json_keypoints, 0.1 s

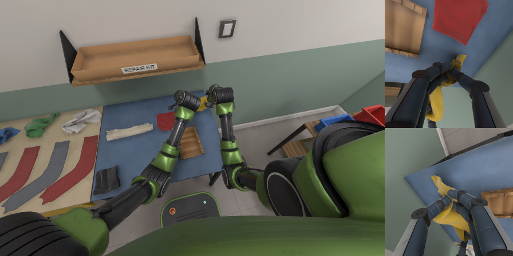R 630 -240 917, 32 13 -94, -92 27 -28, 0, tips 0 -3 145, 12 6 147, -12 4 147. L 627 -88 919, 32 -6 -95, 90 33 28, 0, tips 0 7 146, 12 -3 146, -12 -4 147. Base. Camera 101 -17 1550, 51 -12 -85, -23 -97 0
{"right": {"points": [591.0, -255.6, 1029.8, 638.7, -243.0, 919.9, 620.3, -237.6, 914.4], "thumb": [0.0, -2.6, 145.4], "index": [11.5, 6.0, 147.0], "middle": [-11.5, 3.7, 147.3]}, "left": {"points": [588.6, -80.8, 1032.5, 635.5, -85.0, 921.7, 617.5, -91.7, 916.1], "thumb": [0.0, 7.3, 145.9], "index": [11.5, -2.8, 146.3], "middle": [-11.5, -3.8, 147.3]}, "base": [0.0, 0.0, 0.000]}

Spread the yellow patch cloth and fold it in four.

{"right": {"points": [574.5, -254.4, 1043.2, 627.1, -244.8, 935.3, 609.1, -239.1, 928.9], "thumb": [0.0, 25.5, 126.8], "index": [11.5, -16.8, 133.6], "middle": [-11.5, -20.9, 133.0]}, "left": {"points": [574.2, -77.6, 1045.5, 626.3, -82.1, 937.0, 608.6, -89.2, 930.7], "thumb": [0.0, -22.1, 127.1], "index": [11.5, 18.6, 133.6], "middle": [-11.5, 20.8, 133.2]}, "base": [0.2, -0.1, 0.000]}
